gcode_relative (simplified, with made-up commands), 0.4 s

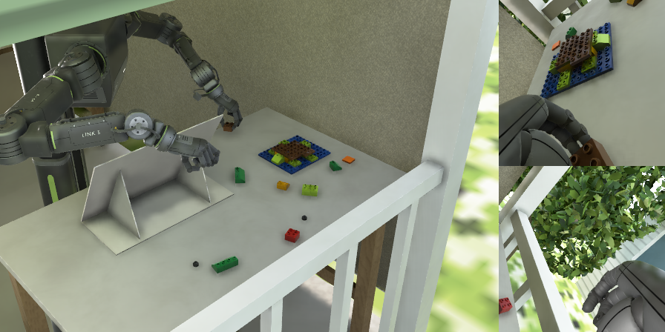R 417 -441 274, 34 0 -94, 94 0 34, 15, tips 14 20 91, 14 59 91, 5 37 62, -8 34 55, -17 33 50. L 442 182 51, 0 0 -100, -96 28 0, 26, tips 13 -19 104, 19 -58 105, 4 -57 105, -9 -34 48, -18 -35 44. Base. Camera 546 -1660 1077, -1 84 -55, 100 2 0

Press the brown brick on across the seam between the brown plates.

T1 G91 G1 X0.6 Y-0.1 Z-0.3 A0.0 B0.0 C0.0 S15.2
T2 G91 G1 X75.8 Y-42.8 Z10.0 A-0.3 B0.2 C-20.8 S10.8
T2 M100 (ring) 0.2 -0.8 -0.9
T2 M100 (little) -0.4 -0.7 -1.5
